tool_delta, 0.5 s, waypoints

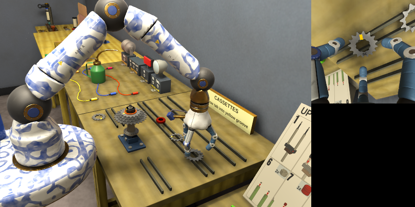R 146 549 735, -1 100 0, 57 0 82, 79, tips 0 -47 147, 41 24 146, -41 24 146. Base. Camera 603, 1 46 89, 100 -2 0

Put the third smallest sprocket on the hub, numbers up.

R497501536499499495499t500501500i500500500m500500500 B500500500
